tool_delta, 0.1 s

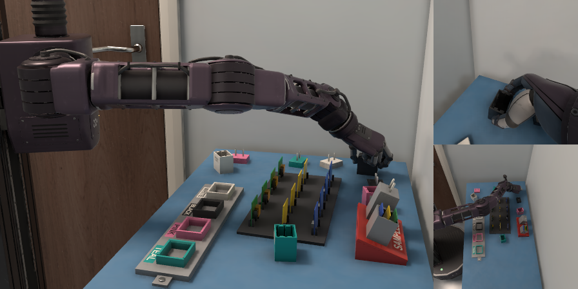R 339 370 1055, 18 88 44, 93 0 -37, 41, tips 13 11 105, 20 64 106, 5 65 105, -9 33 56, -18 33 50. Base. Camera 400, 0 29 96, 100 2 0

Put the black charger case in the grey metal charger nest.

R500500500500500500484t501513498i500495499m500496498r500500498l500500498
